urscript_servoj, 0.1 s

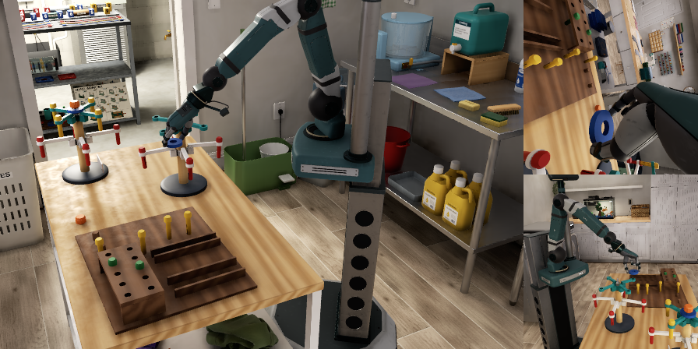R joints -28 8 124 3 -40, 518 229 260, 39 -23 -89, 52 85 1, 35, tips 15 12 124, 16 80 125, 7 44 63. Torso joints 668. Base. Camera -40 1785 978, 15 -88 -46, -98 -17 0
servoj([-0.4825, 0.1405, 2.1664, 0.0532, -0.6934])
rq_move(161)
set_thumb([0.015, 0.012, 0.124])
set_index([0.016, 0.080, 0.125])
set_middle([0.007, 0.044, 0.063])
set_torso([0.668])
set_base([0.000, 0.000, 0.0000])

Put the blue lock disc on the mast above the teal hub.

servoj([-0.3590, 0.0609, 2.1659, 0.1369, -0.6999])
rq_move(201)
set_thumb([0.016, 0.020, 0.123])
set_index([0.016, 0.072, 0.124])
set_middle([0.007, 0.045, 0.062])
set_base([0.000, 0.000, -0.0002])
